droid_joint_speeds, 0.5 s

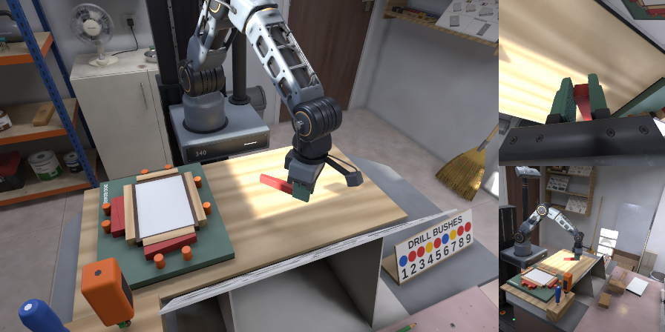R joints -14 31 94 0 54 -27, 534 118 963, 0 0 -100, 65 -76 0, 20. Torso joints 505. Base. Camera 932 -168 1420, -72 28 -63, 35 94 1

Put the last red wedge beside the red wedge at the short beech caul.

[0.58, -0.04, 0.08, 0.00, -0.05, -1.76, 0.85, 0.000, 0.000, 0.000, 0.000]
